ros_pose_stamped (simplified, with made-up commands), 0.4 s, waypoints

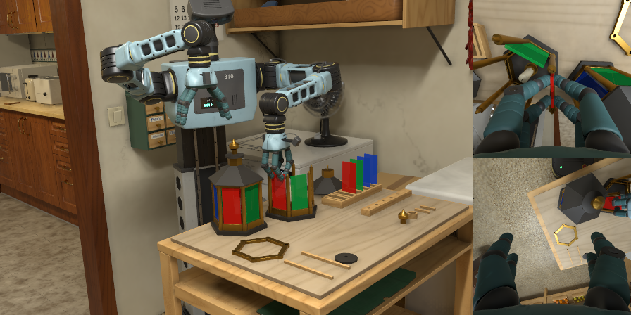R 524 -220 374, 0 0 -100, 0 100 0, 112, tips 19 -66 131, 19 66 131, -19 66 131, -19 -66 131. L 468 33 154, 1 2 -100, 37 -93 -2, 0, tips 19 7 131, 19 -8 131, -19 -7 131, -19 8 130. Base. Camera 1912 -742 616, -89 39 -24, 42 91 -6
right_pose: {position: {x: 0.5241, y: -0.2196, z: 0.3736}, orientation: {x: 0.000, y: -1.000, z: 0.000, w: 0.001}}
right_gripper: {position: 0.1117}
right_thumb: {thumb_x: 0.0186, thumb_y: -0.0658, thumb_z: 0.1312}
right_index: {index_x: 0.0186, index_y: 0.0657, index_z: 0.1312}
right_middle: {middle_x: -0.0186, middle_y: 0.0657, middle_z: 0.1312}
right_ring: {ring_x: -0.0186, ring_y: -0.0657, ring_z: 0.1312}
left_pose: {position: {x: 0.4678, y: 0.0331, z: 0.1545}, orientation: {x: -0.982, y: -0.189, z: -0.005, w: 0.009}}
left_gripper: {position: 0.0000}
left_thumb: {thumb_x: 0.0187, thumb_y: 0.0066, thumb_z: 0.1309}
left_index: {index_x: 0.0186, index_y: -0.0078, index_z: 0.1306}
left_middle: {middle_x: -0.0186, middle_y: -0.0068, middle_z: 0.1310}
left_ring: {ring_x: -0.0186, ring_y: 0.0078, ring_z: 0.1301}
base: {forward: 0.0000, left: 0.0000, turn_left: 0.000}

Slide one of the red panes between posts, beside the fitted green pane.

right_pose: {position: {x: 0.5242, y: -0.2198, z: 0.3735}, orientation: {x: 0.000, y: -1.000, z: 0.000, w: 0.002}}
left_pose: {position: {x: 0.4683, y: 0.0327, z: 0.1474}, orientation: {x: -0.982, y: -0.189, z: -0.005, w: 0.008}}
left_thumb: {thumb_x: 0.0187, thumb_y: -0.0060, thumb_z: 0.1250}
left_index: {index_x: 0.0186, index_y: 0.0111, index_z: 0.1206}
left_middle: {middle_x: -0.0186, middle_y: 0.0126, middle_z: 0.1204}
left_ring: {ring_x: -0.0186, ring_y: -0.0085, ring_z: 0.1212}
base: {forward: -0.0001, left: 0.0000, turn_left: 0.000}
